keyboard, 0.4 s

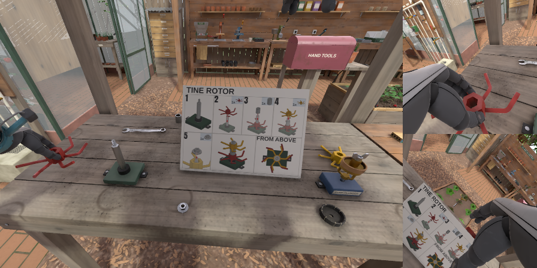R 177 -17 361, 0 100 0, -6 0 100, 96, tips 15 -12 123, 21 106 124, 4 106 125. L -429 323 369, 27 91 32, 75 0 -66, 32, tips 15 -24 124, 21 -71 125, 4 -71 125. Base. Head -4 35. Camera 461, 0 57 82, 100 0 0

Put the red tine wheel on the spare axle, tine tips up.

L> d57 r73 w13 e10 x15 thumb 0 -2 0
